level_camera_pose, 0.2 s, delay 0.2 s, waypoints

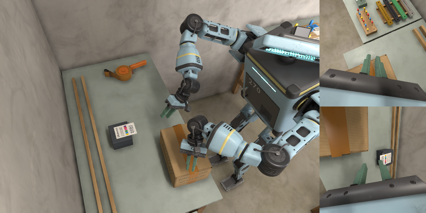R 60 1004 713, -53 80 -28, -68 -60 -42, 34. L 168 1004 433, -8 83 -56, -95 10 28, 14. Base. Camera 1211, 2 79 61, 100 -3 0
R515751428447580472432440458034 L542751358492583444405510528014 B500500500

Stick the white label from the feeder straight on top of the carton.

R497763432424557469448418475034 L542747366489595471431514571014
